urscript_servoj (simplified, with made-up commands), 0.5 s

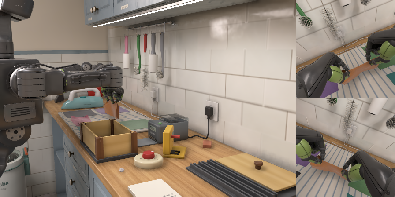R joints 90 1 -89 72 -128 73 -81, 596 115 118, 8 33 -94, 96 -27 -1, 0, tips 16 40 123, 16 55 125, 7 45 63, -10 43 57, -22 42 51. L joints 77 44 -66 75 86 -61 17, 622 209 119, -10 -32 -94, -96 27 1, 0, tips 16 -39 124, 16 -55 124, 6 -45 63, -10 -43 56, -22 -41 51. Torso joints 437. Base. Camera -303 -1184 406, 65 74 -17, 75 -66 -1
right: servoj([1.5633, 0.0214, -1.5463, 1.2619, -2.2356, 1.2784, -1.4178])
right: rq_move(255)
right: set_thumb([0.016, 0.040, 0.123])
right: set_index([0.016, 0.055, 0.125])
right: set_middle([0.007, 0.045, 0.063])
right: set_ring([-0.010, 0.043, 0.057])
right: set_little([-0.022, 0.042, 0.051])
left: servoj([1.3399, 0.7741, -1.1597, 1.3129, 1.5020, -1.0646, 0.2979])
left: rq_move(255)
left: set_thumb([0.016, -0.039, 0.124])
left: set_index([0.016, -0.055, 0.124])
left: set_middle([0.006, -0.045, 0.063])
left: set_ring([-0.010, -0.043, 0.056])
left: set_little([-0.022, -0.041, 0.051])
set_torso([0.437])
set_base([0.000, 0.000, 0.0000])

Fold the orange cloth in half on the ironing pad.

right: servoj([1.5521, 0.0277, -1.5572, 1.2940, -2.2516, 1.2837, -1.3879])
right: set_thumb([0.016, 0.044, 0.122])
right: set_index([0.017, 0.051, 0.123])
right: set_middle([0.007, 0.044, 0.063])
left: servoj([1.3200, 0.7948, -1.1607, 1.3494, 1.4935, -1.0497, 0.3129])
left: set_thumb([0.016, -0.045, 0.122])
left: set_index([0.017, -0.050, 0.123])
left: set_little([-0.021, -0.041, 0.052])
set_base([0.000, 0.000, 0.0002])
